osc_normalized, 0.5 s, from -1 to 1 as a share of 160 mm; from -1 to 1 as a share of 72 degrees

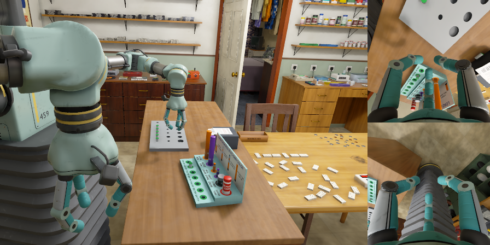R 391 -321 303, 1 0 -100, -95 -32 -1, 43, tips 0 -29 147, 26 15 147, -25 15 146. L 384 439 138, 0 -1 -100, 11 99 -1, 27, tips 0 21 146, 19 -11 146, -19 -10 146. Base. Camera 579 -617 592, -14 92 -37, 98 17 4

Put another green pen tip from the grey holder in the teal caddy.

[0.000, 0.000, 0.000, 0.000, 0.000, 0.000, 0.40, 0.000, 0.000, 0.000, 0.000, 0.000, 0.000, 0.000, 0.000, 0.000, -0.407, 0.607, -0.130, 0.005, 0.000, 0.023, 0.63, 0.000, 0.000, 0.000, 0.000, 0.000, 0.000, 0.000, 0.000, 0.000, 0.000, 0.000, 0.000]
